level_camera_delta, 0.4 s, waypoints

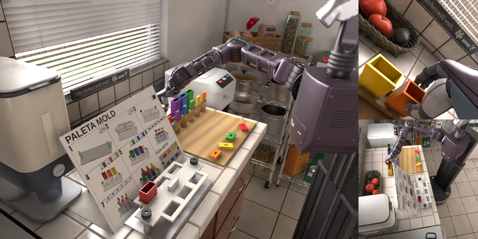R -63 550 1078, 0 100 0, -84 0 54, 27, tips 13 19 104, 20 59 105, 5 59 105, -8 34 56, -18 33 50. Base. Camera 643, 2 48 88, 100 -3 0

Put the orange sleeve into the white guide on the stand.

R501444500500500500496t500501500i500497500m501497500l500500500 B500500500
